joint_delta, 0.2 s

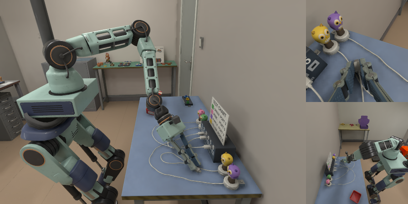R joints -35 77 -43 119 12 -26 -116, 538 -193 27, 51 -55 -66, -73 -69 1, 15. Torso joints 343. Camera 399 -657 497, -1 91 -42, 100 0 -3

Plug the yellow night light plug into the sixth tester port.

R507482498520468467492485
